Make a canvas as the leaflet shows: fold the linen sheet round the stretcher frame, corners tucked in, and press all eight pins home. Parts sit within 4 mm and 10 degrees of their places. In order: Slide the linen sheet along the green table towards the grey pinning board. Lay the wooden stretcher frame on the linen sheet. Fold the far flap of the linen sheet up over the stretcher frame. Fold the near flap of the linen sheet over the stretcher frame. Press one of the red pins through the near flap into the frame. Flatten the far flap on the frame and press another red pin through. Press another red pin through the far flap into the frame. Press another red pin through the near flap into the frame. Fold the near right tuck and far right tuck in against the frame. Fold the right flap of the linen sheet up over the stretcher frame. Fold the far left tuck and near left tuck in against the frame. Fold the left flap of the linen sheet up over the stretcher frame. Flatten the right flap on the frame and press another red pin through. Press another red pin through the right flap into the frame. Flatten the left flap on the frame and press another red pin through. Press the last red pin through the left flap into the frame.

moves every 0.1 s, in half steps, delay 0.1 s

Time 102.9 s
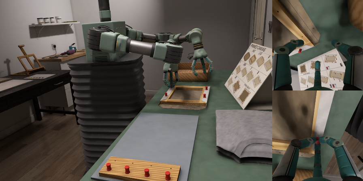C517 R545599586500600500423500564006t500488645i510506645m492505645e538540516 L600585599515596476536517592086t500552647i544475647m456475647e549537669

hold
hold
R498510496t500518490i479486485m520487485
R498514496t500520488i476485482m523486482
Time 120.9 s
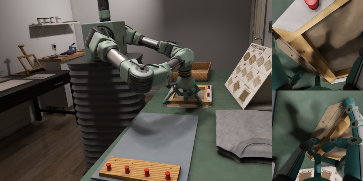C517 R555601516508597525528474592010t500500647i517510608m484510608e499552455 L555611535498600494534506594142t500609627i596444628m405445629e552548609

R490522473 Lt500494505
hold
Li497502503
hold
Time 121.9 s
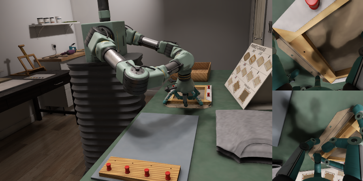C517 R553604511508596525528474592010t500500647i517510608m484510608e495553453 L555611535498600494534506594142t500610627i595445629m405445629e552548609

R503516512
R505506516
R505498516
R503492514
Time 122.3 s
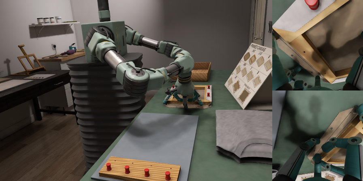C517 R554607512508596525528474592010t500500646i517510608m484510608e495554454 L555611535498600494534506594142t500609627i595445629m405445629e552548609

R503486512 Li500502501
R503482512
R503478514 Li500502501
R503478516t500504498 Li499502501
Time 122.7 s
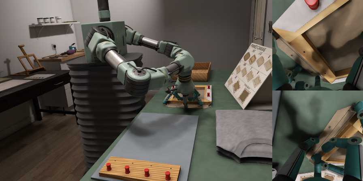C517 R554606514508597525528474592012t500497648i517510608m484510608e496554454 L555611535498600494534506594142t500609627i596445628m405445629e552548609

R505480518
R505482518 Lt500492505
R505484520
R505486520
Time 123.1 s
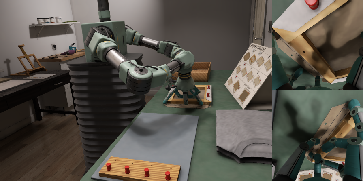C517 R555603516508596525528474592010t500500646i517510608m484510608e499553456 L555611535498600494533506594142t500609627i595445629m405445629e552548609

R503488516
R498488494
R490490471 Lt500493506i500501501
R487502457 Li500501500
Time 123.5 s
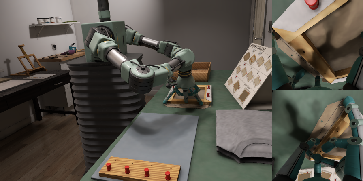C517 R555602518508597525528474592010t500500646i517510608m484510608e500553456 L555611535498600494533506594142t500609627i595445629m405445629e552548609

R487518459
R490520473 Lt500492506i499501501
hold
hold
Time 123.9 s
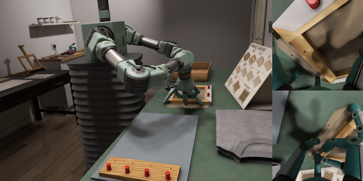C517 R554603512508596525528474592010t500500646i517510608m484510608e495552453 L555611535498600494534506594142t500610627i595446629m405445629e552548609

R500500502 Lt500491506i499500500
R500500502
hold
R500500504 Li501500499
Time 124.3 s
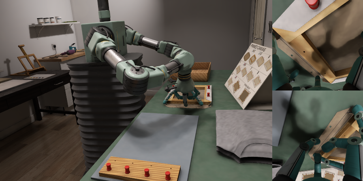C517 R553604511508596525528474592010t500500646i517510608m484510608e495552452 L555611535498600494534506594142t500609627i594445629m405445629e552548609

R503504510506500498500
R503508516512500497500
R505514520516500495500 Li501500499
R506518522516500495500
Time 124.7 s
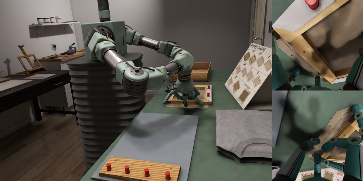C517 R554605513509595529528469591010t500500646i517510608m484510608e494554453 L555611535498600494534506594142t500609627i595445629m405445629e552548609

R503522518 Lt500491506i501500499
R503522514 L496518502486500505500
R501518508 L498510502494500502500
R500512504502500500500t500498501 L498502502502500500500i502500499
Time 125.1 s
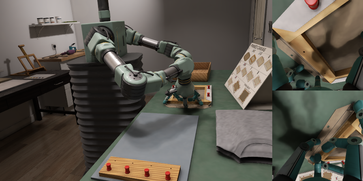C517 R555608515510594534527465589011t500503645i517510608m484510608e492557454 L555611535498600494533506594142t500609627i595445629m405445629e552548609

L496494502504496496500
Rt500495503 L494486504501490490500
Rt500494504 L498484502497490490500t500495504i499501501
Rt500493505 L504488504495492490500t500499501i498501501
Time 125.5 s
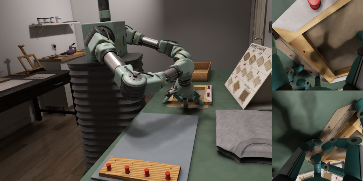C517 R555608515510593535527464589013t500505643i517510608m484510608e492558454 L555610535502600498531502595142t500602632i597444627m405445629e552547607

R498504504t500492505 L514492505494498494500t500505497
Rt500490506 L520494505t500507495
L525496508496500496500
Rt500489506 L527496510t500503497i501499499
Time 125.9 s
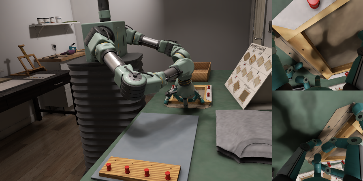C517 R555608515511593535527464589012t500504644i517510608m484510608e492558453 L558609535505600495530503595142t500607628i595446629m405445629e553546609

Rt500488506 L525498512498498498500t500502499
Rt500487507 L523500512496500500500i500499500
L517504509492500503500
Rt500486507 L509508507488500503500i498501502
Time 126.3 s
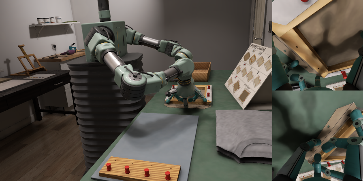C517 R555608515511593535527463589012t500504645i517510608m484510608e492558454 L561609537505600493529505596142t500609627i598443626m405445629e553546610

Rt500485507 L504510506486500503500i497503504
R498506500496500502500 L502512504486500503500i496504504
R500490498488500503500t500484507 L500514504486502503500i496504505
R509476491480500507500t500484507 L500520502486502503500i496504504
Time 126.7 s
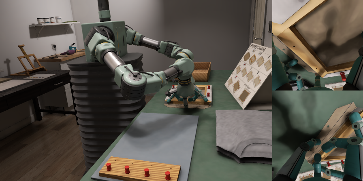C517 R555608515511593534527464589011t500502646i517510608m484510608e492557454 L561609537503599487528512595142t500610626i596444628m405445629e553549614

R540466471478500508500t500485507 L500522504t500498501i497503503
R577468454484500507500 Li497503503
R609474450491500513500t500498501
R623484459497498520500t500509496 Lt500497501i498503502
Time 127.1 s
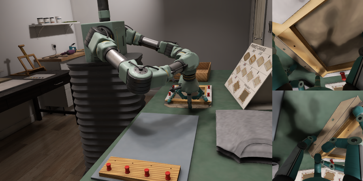C517 R563604509507596526528473592018t500488652i517510608m484510608e501551456 L562609537503599487528511595142t500610626i595445629m405445629e553549614

R615492480502496530500t500512495
R600496497502496534500t500509496
R583500508505496536500 Lt500498501
R569500511502496532500 Li499502501
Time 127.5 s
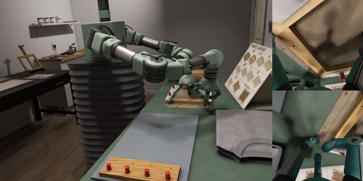C517 R579603507490596527530477593010t500499647i517510608m484510608e519544470 L562610537503599488528511595142t500609627i594445629m405445629e553549614

R553500510502498526500 Li500502501
R532498506
hold
R504498500500500502500
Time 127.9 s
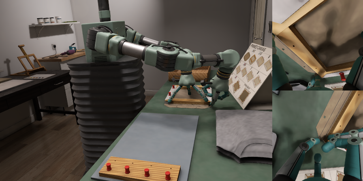C517 R586603509479594528531479593010t500499647i517510608m484510608e528539482 L562610537503599488528511596142t500609627i595445629m405445629e553549614

R500498500
hold
Li499501501
hold
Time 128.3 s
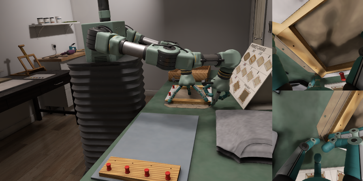C517 R586603508478593528531479593010t500499647i517510608m484510608e529539484 L562610537503599488528511596142t500609627i596445629m405445629e553549614

R498502506
R495514512
R491522519
R486520525 Lt500498502
R484512529
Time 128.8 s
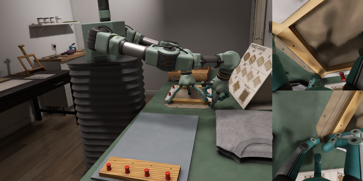C517 R585606510478593528531479593010t500499647i517510608m484510608e529541485 L562610537503599488528511596142t500609627i595445629m405445629e553549614

R484502529
R488500529
R498498524 Lt500497502
R504498522
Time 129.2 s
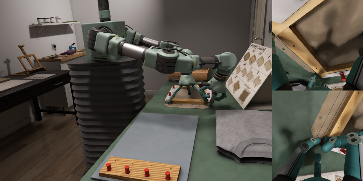C517 R583606513478593528531479593009t500499647i516509607m484510608e528542483 L562610537503599488528511595142t500610627i595445629m406447631e553549614

R505498520 L496524500488504505500m498497497
Ri500503502 L496526498493504509500t500497502m497496496
L496528498495504512500i500501500
R496498500t500501499i501504503 L496528498495504512500i500501500m497496495
